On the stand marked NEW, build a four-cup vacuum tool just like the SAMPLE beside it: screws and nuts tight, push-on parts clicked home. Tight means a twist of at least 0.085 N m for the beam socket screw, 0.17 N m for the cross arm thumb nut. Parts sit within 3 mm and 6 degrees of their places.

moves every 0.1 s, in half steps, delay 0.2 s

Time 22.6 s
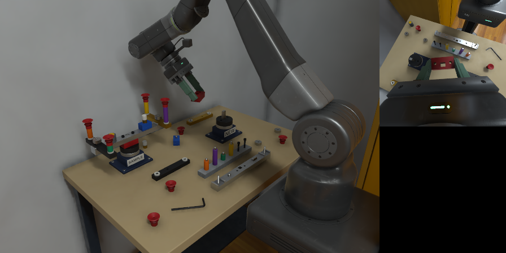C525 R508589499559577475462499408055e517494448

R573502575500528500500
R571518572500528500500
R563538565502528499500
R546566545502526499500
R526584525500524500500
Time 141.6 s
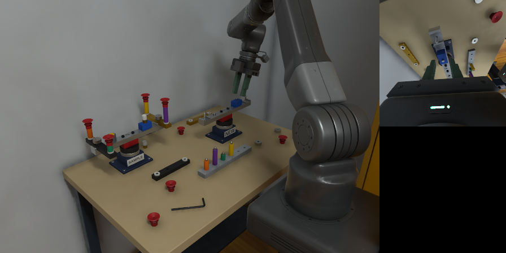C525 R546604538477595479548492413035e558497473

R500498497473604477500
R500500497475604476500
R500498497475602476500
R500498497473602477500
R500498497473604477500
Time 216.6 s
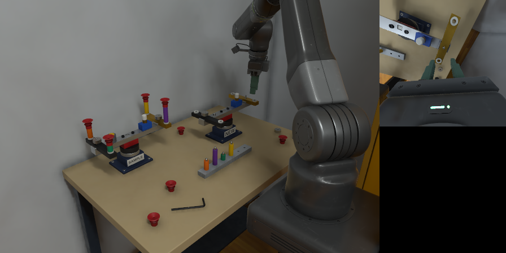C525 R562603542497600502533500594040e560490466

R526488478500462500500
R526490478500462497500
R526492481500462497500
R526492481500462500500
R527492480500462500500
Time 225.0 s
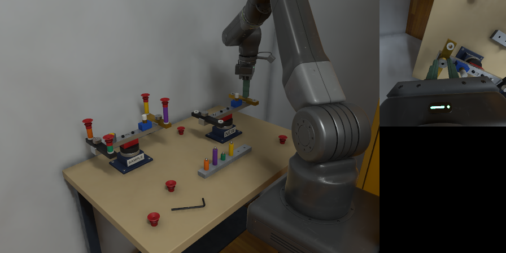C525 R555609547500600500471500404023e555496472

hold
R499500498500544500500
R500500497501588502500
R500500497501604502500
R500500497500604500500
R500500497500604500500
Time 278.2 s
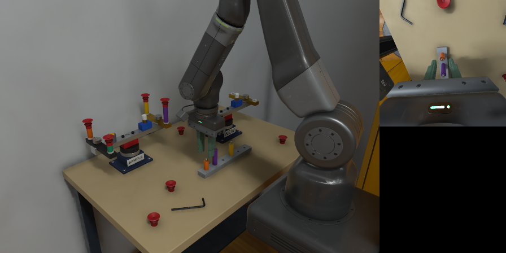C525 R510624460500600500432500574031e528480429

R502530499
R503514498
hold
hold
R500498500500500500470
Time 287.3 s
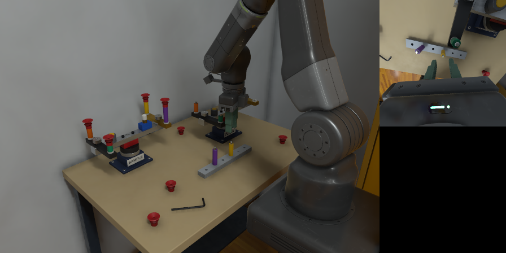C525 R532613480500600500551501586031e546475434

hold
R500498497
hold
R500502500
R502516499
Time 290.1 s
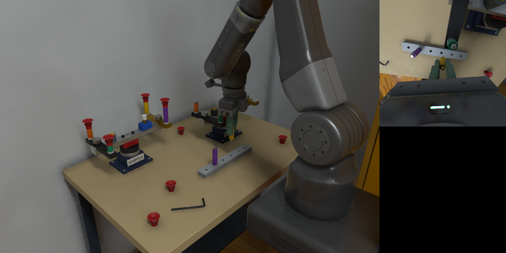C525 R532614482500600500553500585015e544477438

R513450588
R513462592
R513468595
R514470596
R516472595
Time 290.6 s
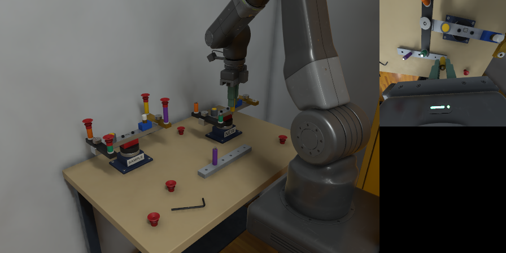C525 R536599504500600499554500584015e551476439

R516472595
R514470596
R514470596
R514472596
R516478595
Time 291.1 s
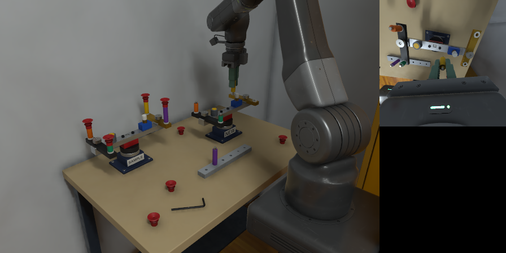C525 R539591531500600499554500584015e551482453

R515490594
R512520580
R509548563
R505554534
R502546509
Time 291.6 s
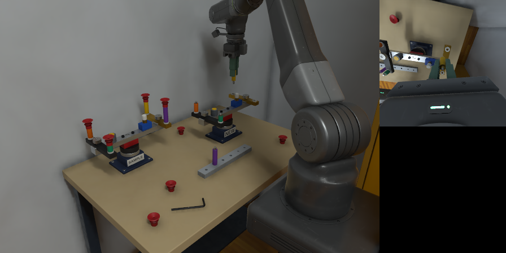C525 R543591556500600499554501584015e551495470

R500524497
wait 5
R499498496
hold
hold
hold
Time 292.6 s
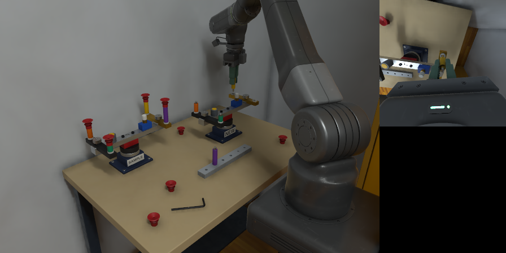C525 R544600559500600500554500584015e550501476

R500504497501500502500
R500508497
R500510497
R500508497
R500508497
R500508497
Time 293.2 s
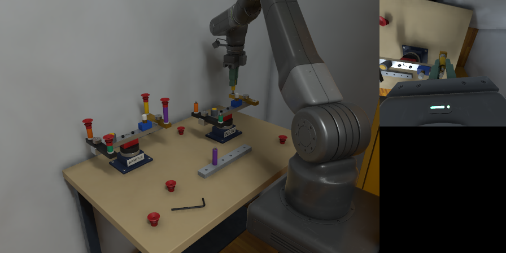C525 R544602559499600500554500584015e550501476

R500510497
R499510498
R499508498
R500508497
R500508497
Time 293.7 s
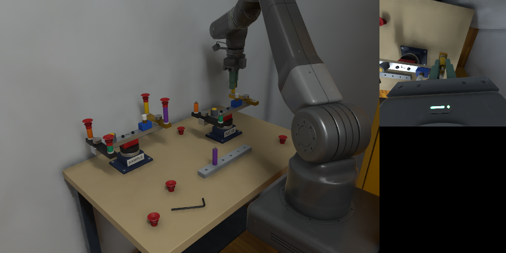C525 R544605559499600500554500584015e550502477

R500512497
R500516497500500500500
R500520497
hold
hold
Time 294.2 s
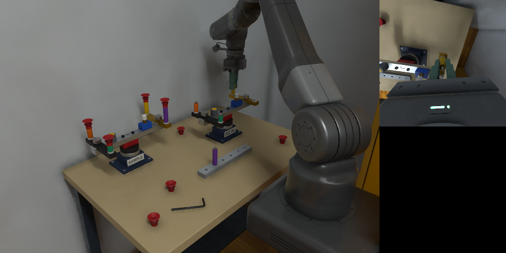C525 R544605559499600501553500584015e550503477

R500512497
R499504498
R499498498
R500494497
hold
R500492497
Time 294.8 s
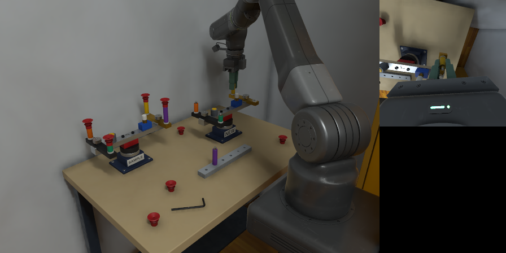C525 R544605559500600500553500584015e550503477

hold
hold
R500496497
R500496497500500500500
hold
hold
R500498497
hold
hold
hold
R500498497500500500513
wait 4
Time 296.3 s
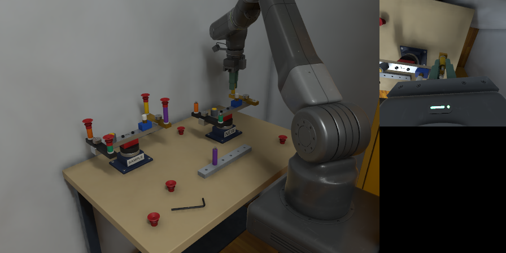C525 R544605559500600500554500584015e550503477

hold
R498492497
R499468496
R498446487503498500500
R489440458503496500500
R479450428500494500503
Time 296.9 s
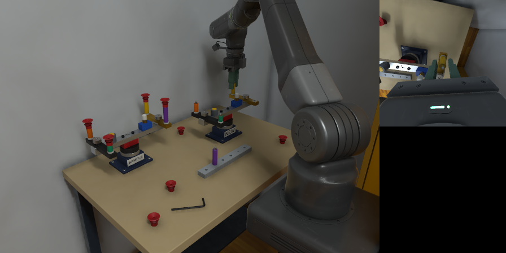C525 R544603559500600500554500584028e550502476

R474474407500492500500
R472496399500492500500
R470504395497492500500
R470504395497492500500
R470506395500494500500
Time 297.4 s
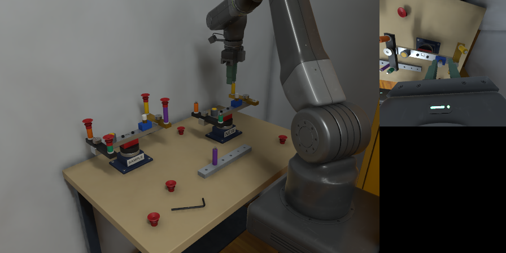C525 R538593540499600502549499587028e550488460

R471506394500494500500
R473504396500492500500
R471504397500492500500
R471506397497492500500
R471506397497492500500
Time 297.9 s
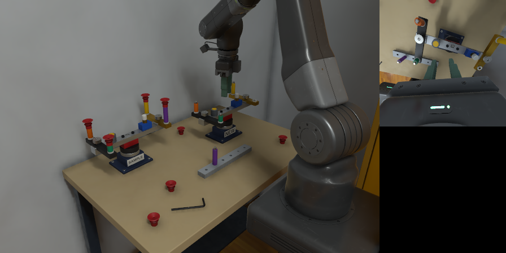C525 R530595513500600501542499591031e549478443

R471506397500492500500
R473508396500492500500
R474516397498494501500
R474528405498494501500
R477550422498492501500
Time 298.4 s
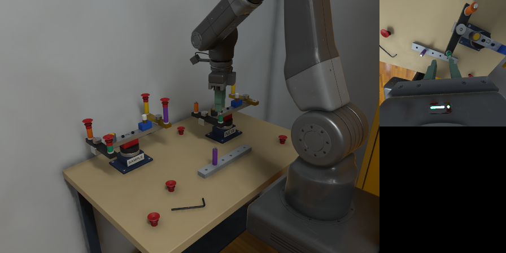C525 R522597485500600501535499594031e549472426

R483568443498492501500
R490568470
R497552490500498500500
R503526498
hold
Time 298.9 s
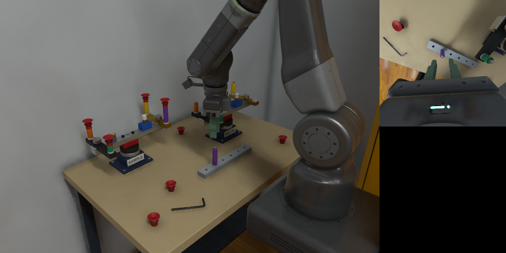C525 R517611467500600501530499595031e541473425

hold
R500498500
hold
hold
R501500502
hold
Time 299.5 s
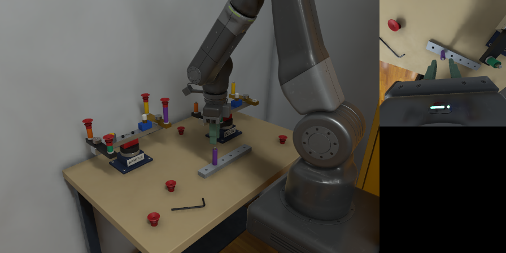C525 R517614466500600501530499596031e539475427

R501500502
hold
hold
R502502499
R503514498
R505530496
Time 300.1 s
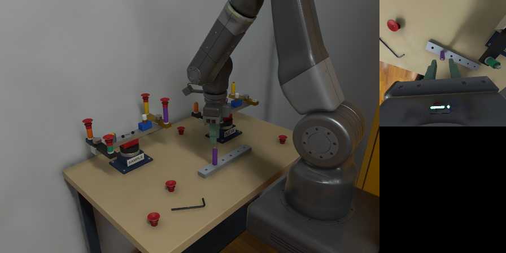C525 R517615467500600501530499596031e538475427

R503546498499500498500
R502554499
R500546497
R502530496500500500470
R503514498
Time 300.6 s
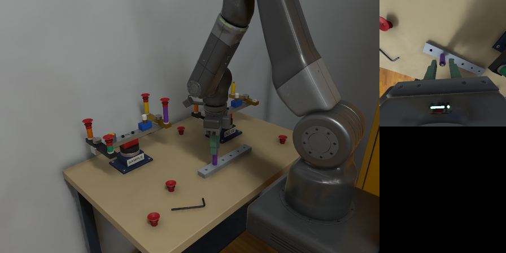C525 R517625467501600500530500596031e531480434

hold
R500500500
hold
hold
hold
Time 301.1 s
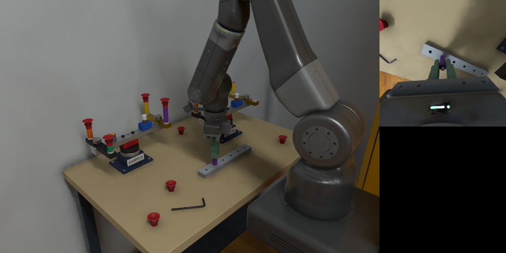C525 R518628467501600500530500596015e527483437

hold
hold
hold
R502500499
R503500498
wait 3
R502472499
R503444500
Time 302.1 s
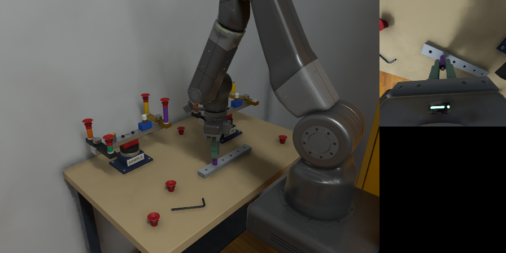C525 R518628466501600500530500596015e527483436

R506416505
R513404518
R527412543
R540430565
R551452582500500500500
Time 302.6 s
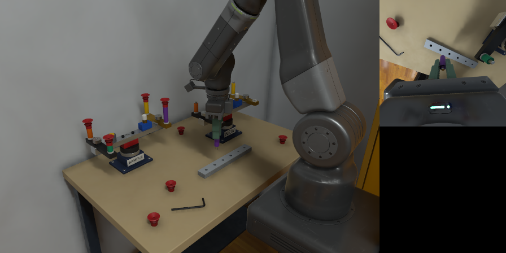C525 R520610469500600500529500596015e541474426

R555468588
R556480593
R557484594
R560486595
R559486593
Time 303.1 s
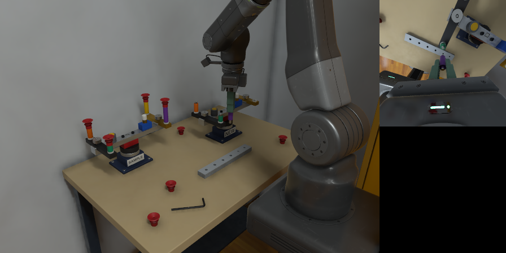C525 R534599492500600500529500596015e551472430

R559486593
R559486593
R558486592
R558484592
R558484592
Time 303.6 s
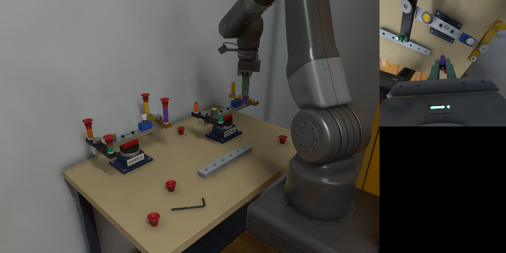C525 R550595518500600500529500596015e556477445

R555490584
R536510555
R516526525
R505520506
R502506499
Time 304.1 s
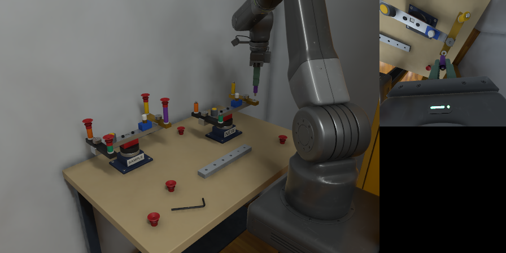C525 R562595538500600500529500596015e560485460

hold
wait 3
R498498497
R496496495
hold
hold
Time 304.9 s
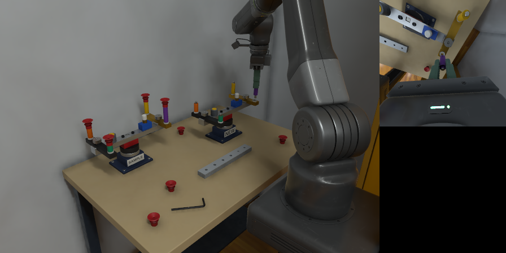C525 R563597539500600500529500596015e560487462

hold
R500504497
R498508497
R498510497
R499508496
R500508497
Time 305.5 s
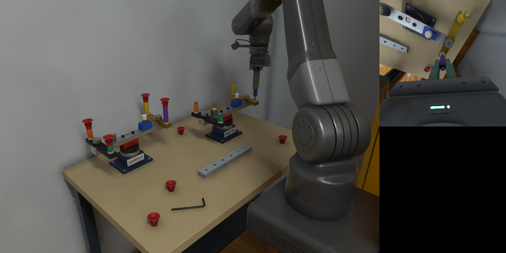C525 R562598539500600500529500596015e560487462

R500508497
R500510497
R500508497
R500508497
R499508496
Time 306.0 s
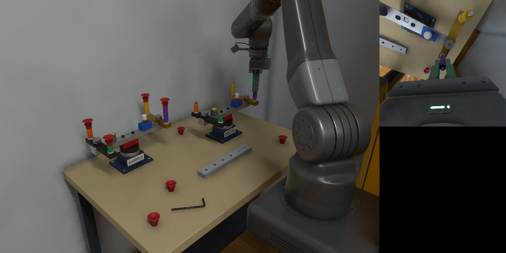C525 R562601539500600500529500596015e560488464

R499508496
R499512496
R500516497
R500520497498500501500
hold
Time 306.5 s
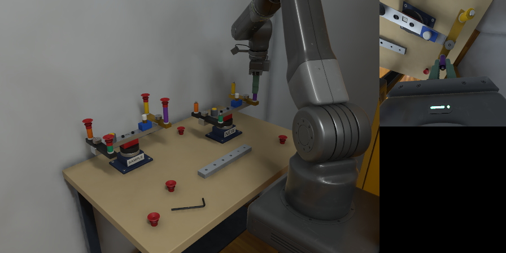C525 R562602539500600501529499596015e559488464

R500520497
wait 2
R499512496
R500506497
R500500497
R500496497
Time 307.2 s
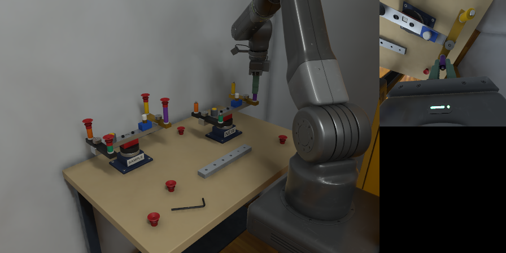C525 R562602539500600500529500596015e559489464

R500494497
hold
hold
R500498497500500500500
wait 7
R500498497500500500512
hold
hold
hold
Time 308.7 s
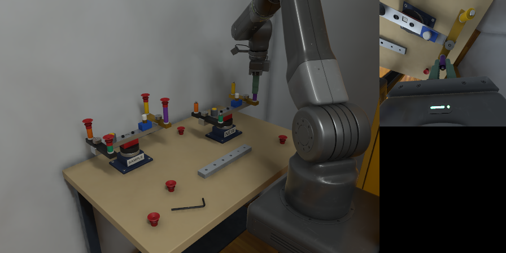C525 R562602539500600500529500596015e560489464

R500492497
R499468496
R493446488500498500520
R475446459500492500500
R456462433500486500500
